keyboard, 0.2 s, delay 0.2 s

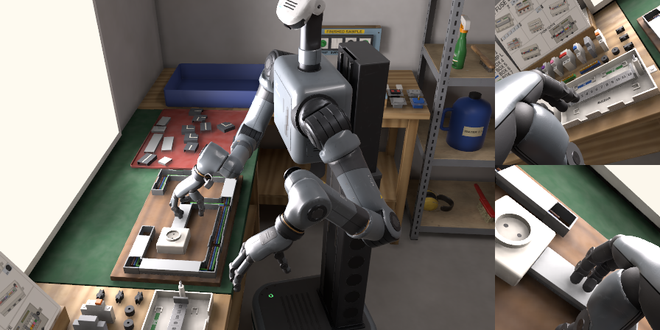R -219 980 1254, 9 100 -3, -99 9 10, 50, tips 17 13 123, 26 78 123, 6 79 123, -13 40 66. L 2 815 816, 0 100 0, 99 0 17, 96, tips 17 13 122, 29 -106 123, 6 -107 125, -18 -107 121. Base. Camera 1839, -2 54 84, 100 4 0

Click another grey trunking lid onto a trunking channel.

R> r11 z4
